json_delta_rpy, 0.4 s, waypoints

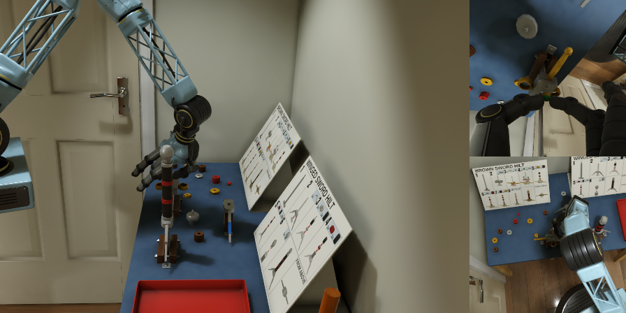R 588 7 130, -9 44 -89, -100 -4 8, 8, tips 0 -19 158, 30 106 170, 0 13 160, -30 106 170. Camera 113 -1361 791, 42 82 -37, 90 -44 4

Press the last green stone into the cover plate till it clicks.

{"arm": {"position": {"x": -0.4, "y": 0.6, "z": -3.6}, "rotation": {"roll": -0.2, "pitch": -0.2, "yaw": -0.1}, "grip": 0.00, "thumb": {"thumb_x": 0.0, "thumb_y": 3.0, "thumb_z": -2.0}, "index": {"index_x": 0.0, "index_y": 1.6, "index_z": -0.4}, "middle": {"middle_x": 0.0, "middle_y": -4.0, "middle_z": -2.0}, "ring": {"ring_x": 0.0, "ring_y": 1.4, "ring_z": -1.3}}}
